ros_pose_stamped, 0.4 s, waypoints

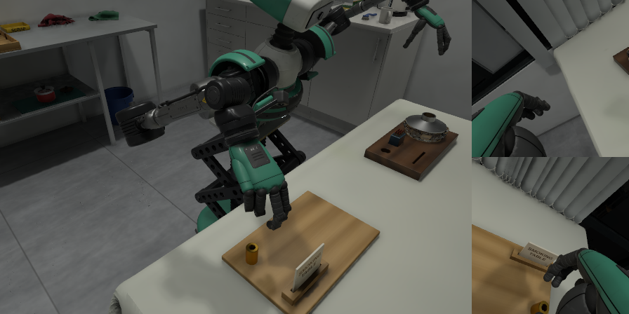R 395 -540 1020, 1 2 -100, 93 -37 0, 43, tips 15 18 124, 24 76 126, 6 75 125, -10 40 66, -21 39 59. L 417 416 1099, -1 0 -100, -100 0 1, 96, tips 15 12 123, 21 -106 124, 4 -106 125, -13 -107 122, -28 -104 102. Base. Camera 629 -931 1448, -50 65 -57, 79 62 1
right_pose: {position: {x: 0.3954, y: -0.5397, z: 1.0196}, orientation: {x: -0.827, y: -0.562, z: -0.008, w: 0.006}}
right_gripper: {position: 0.0427}
right_thumb: {thumb_x: 0.0154, thumb_y: 0.0179, thumb_z: 0.1241}
right_index: {index_x: 0.0237, index_y: 0.0756, index_z: 0.1255}
right_middle: {middle_x: 0.0064, middle_y: 0.0754, middle_z: 0.1254}
right_ring: {ring_x: -0.0099, ring_y: 0.0401, ring_z: 0.0664}
right_little: {little_x: -0.0211, little_y: 0.0395, little_z: 0.0592}
left_pose: {position: {x: 0.4169, y: 0.4159, z: 1.0989}, orientation: {x: 0.707, y: -0.707, z: -0.002, w: 0.002}}
left_gripper: {position: 0.0960}
left_thumb: {thumb_x: 0.0151, thumb_y: 0.0120, thumb_z: 0.1231}
left_index: {index_x: 0.0211, index_y: -0.1057, index_z: 0.1242}
left_middle: {middle_x: 0.0040, middle_y: -0.1062, middle_z: 0.1253}
left_ring: {ring_x: -0.0125, ring_y: -0.1069, ring_z: 0.1215}
left_little: {little_x: -0.0281, little_y: -0.1044, little_z: 0.1022}
base: {forward: 0.0000, left: 0.0000, turn_left: 0.000}

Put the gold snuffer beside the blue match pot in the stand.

right_pose: {position: {x: 0.3903, y: -0.5732, z: 0.9884}, orientation: {x: -0.831, y: -0.557, z: -0.007, w: 0.001}}
right_gripper: {position: 0.0422}
right_thumb: {thumb_x: 0.0154, thumb_y: 0.0183, thumb_z: 0.1241}
right_index: {index_x: 0.0237, index_y: 0.0754, index_z: 0.1255}
right_middle: {middle_x: 0.0064, middle_y: 0.0757, middle_z: 0.1254}
right_ring: {ring_x: -0.0100, ring_y: 0.0399, ring_z: 0.0664}
right_little: {little_x: -0.0209, little_y: 0.0399, little_z: 0.0585}
left_pose: {position: {x: 0.4170, y: 0.4158, z: 1.0989}, orientation: {x: 0.707, y: -0.707, z: -0.002, w: 0.002}}
